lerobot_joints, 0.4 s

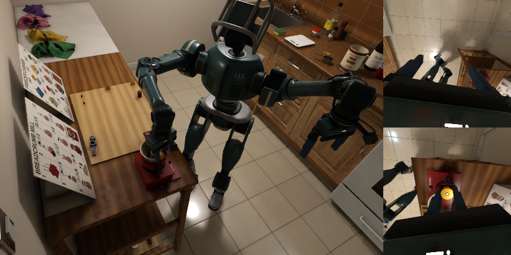R joints 103 11 -98 59 -76 92 -26, 568 -58 208, 1 0 -100, 96 -28 1, 27. L joints 150 49 -130 65 -62 114 -125, 439 432 432, 0 1 -100, 72 -69 0, 110. Torso joints 407. Base. Camera 1095 266 989, -66 -27 -71, -47 88 10
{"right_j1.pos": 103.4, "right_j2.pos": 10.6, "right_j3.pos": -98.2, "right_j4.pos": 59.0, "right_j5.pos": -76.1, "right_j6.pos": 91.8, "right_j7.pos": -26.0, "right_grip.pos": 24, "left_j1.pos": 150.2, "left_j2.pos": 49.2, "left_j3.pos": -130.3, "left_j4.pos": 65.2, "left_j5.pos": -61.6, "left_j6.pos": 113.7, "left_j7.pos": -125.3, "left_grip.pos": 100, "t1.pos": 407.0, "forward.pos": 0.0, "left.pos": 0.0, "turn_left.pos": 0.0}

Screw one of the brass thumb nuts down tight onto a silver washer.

{"right_j1.pos": 105.5, "right_j2.pos": 10.8, "right_j3.pos": -101.9, "right_j4.pos": 60.2, "right_j5.pos": -73.1, "right_j6.pos": 89.5, "right_j7.pos": 26.8, "right_grip.pos": 0, "left_j1.pos": 150.4, "left_j2.pos": 49.2, "left_j3.pos": -130.3, "left_j4.pos": 65.2, "left_j5.pos": -61.6, "left_j6.pos": 113.8, "left_j7.pos": -125.3, "left_grip.pos": 100, "t1.pos": 406.4, "forward.pos": -0.1, "left.pos": 0.0, "turn_left.pos": 0.0}
